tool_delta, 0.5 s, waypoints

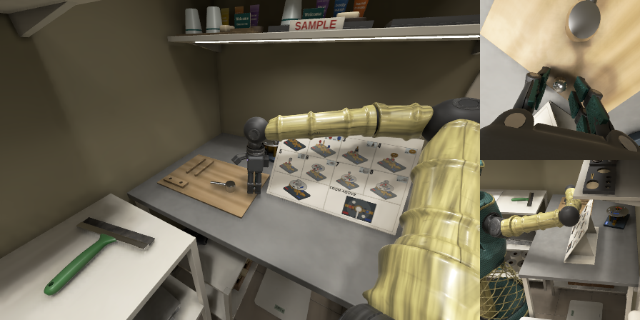R 55 459 571, 0 100 0, 5 0 100, 47. Base. Head -30 31. Camera 494, 0 52 86, 100 0 0

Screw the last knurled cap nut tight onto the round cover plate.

R500500500500500500466 B500500500
